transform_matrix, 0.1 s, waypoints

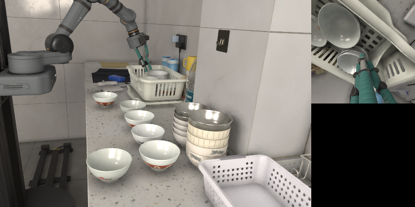R 644 211 142, 38 -7 -92, -91 18 -38, 21. Camera 301 -1156 394, 27 91 -31, 96 -27 5
matrix: -0.189 -0.907 0.376 0.644 -0.982 0.176 -0.069 0.211 -0.004 -0.382 -0.924 0.142; gripper: 0.021

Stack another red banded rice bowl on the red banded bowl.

matrix: -0.029 -0.924 0.382 0.606 -1.000 0.026 -0.014 0.183 0.003 -0.382 -0.924 0.178; gripper: 0.032
